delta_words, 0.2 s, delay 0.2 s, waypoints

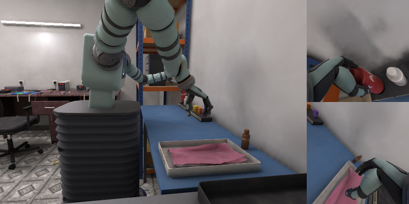R 170 157 589, 0 100 0, 100 0 8, 49, tips 12 9 104, 18 70 105, 4 70 105. L 277 182 1414, 0 100 0, -87 0 -49, 41, tips 13 -10 104, 18 -64 105, 4 -63 105. Base. Camera 308, 0 19 98, 100 -1 0

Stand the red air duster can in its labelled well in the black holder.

R near 1 tipaway 0 open 1t500500500i500500500m500500500 L down 5 near 1 tipaway 0 close 14t502479497i500513498m500506498 B500500501
